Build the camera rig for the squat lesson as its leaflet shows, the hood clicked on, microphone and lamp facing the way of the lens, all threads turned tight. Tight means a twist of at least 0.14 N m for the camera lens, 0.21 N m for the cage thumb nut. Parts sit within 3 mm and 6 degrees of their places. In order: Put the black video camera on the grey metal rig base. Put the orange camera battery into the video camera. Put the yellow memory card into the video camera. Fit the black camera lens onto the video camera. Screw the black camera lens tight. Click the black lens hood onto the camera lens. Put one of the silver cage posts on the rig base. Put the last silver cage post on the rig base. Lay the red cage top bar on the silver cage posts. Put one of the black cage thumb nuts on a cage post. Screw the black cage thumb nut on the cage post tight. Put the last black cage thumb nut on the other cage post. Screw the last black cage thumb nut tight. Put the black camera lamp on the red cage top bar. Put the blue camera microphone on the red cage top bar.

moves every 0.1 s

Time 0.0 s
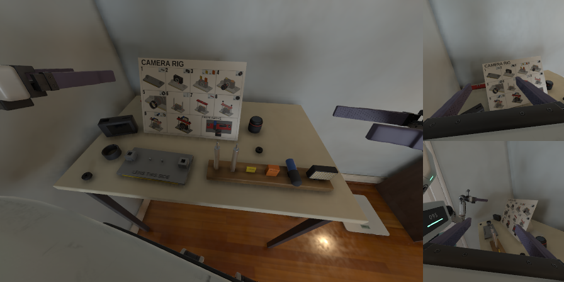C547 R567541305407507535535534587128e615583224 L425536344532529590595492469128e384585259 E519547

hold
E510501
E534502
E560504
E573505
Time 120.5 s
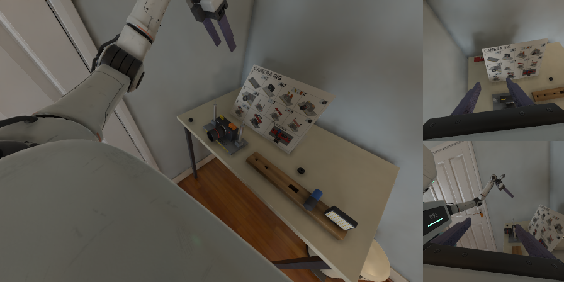C548 R587541279423507563562534571128e607582187 L515539409547580536561500421074e446535342 E538548

R501500499 B506500453
L501500499 B507499447
L501500499 B508499442
L502500500500501500500 B509500436
B509500431
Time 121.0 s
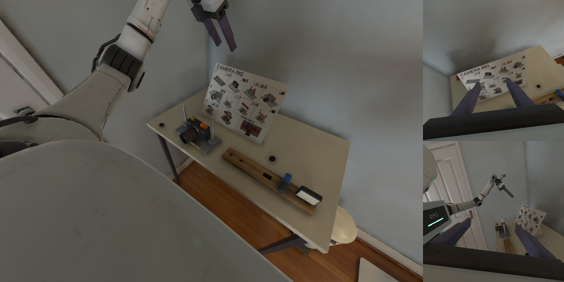C548 R588541279423507564562534571128e607582187 L515539409547580536561500421074e446534342 E538548

R500500500 B509499427
B510499424
B511499422
R500500500 L500500500 B511499420
B511499418
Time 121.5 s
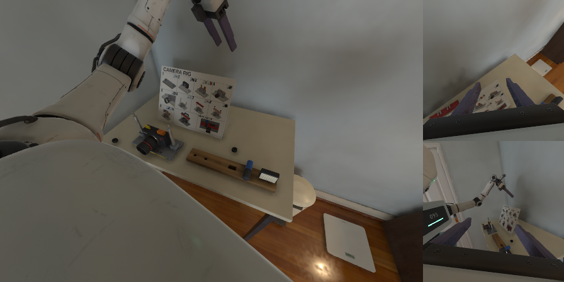C548 R588541279423507564562534571128e607582186 L515539409547581536560500420074e447534342 E538548

B511499417
B511499418
B510500419
B510500421
B510499423
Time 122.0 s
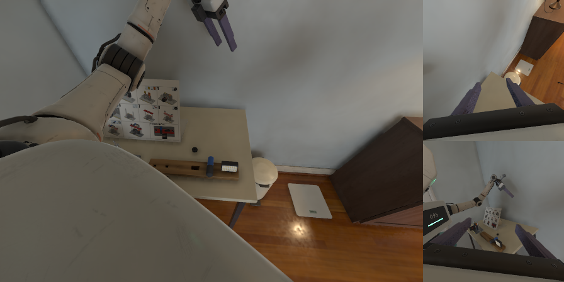C548 R588541279423507564562534571128e607582187 L515539409547581536560500420074e447534342 E538548

B510499426
B510499430
B509500434
R499500500 B508500439
B507500445
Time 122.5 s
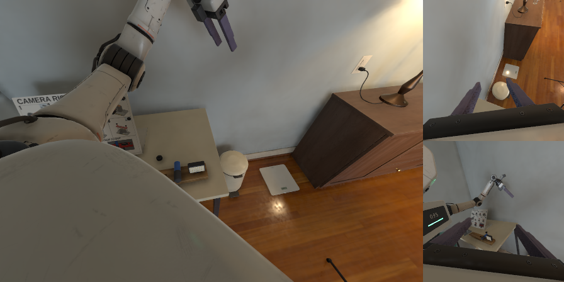C548 R588541279423507564562534571128e607582187 L515539409547581536560500420074e447534342 E538548

L499500500 B506499451
L499500500 B506499457
B505500464
R499500501 L499500500 B504500471
B503500479
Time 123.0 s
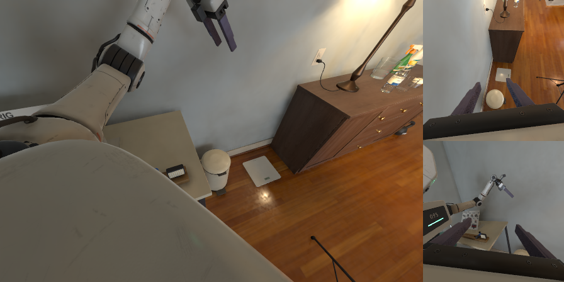C548 R588541279423507563562534571128e607582187 L515539409547581536561500420074e446534342 E538548

B502500486
R500500501 L499500500500499500500 B501500493
B498500496
B494500492
L499499500 B489500483
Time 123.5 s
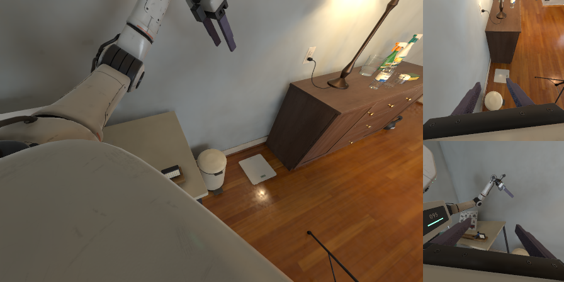C548 R588541279423507563561534571128e607582187 L515539409547581536561500421074e446535342 E538548

B484500475
L501499499 B480501468
L501499499 B476501460
R500500499 L501500499 B471501454
B467502448
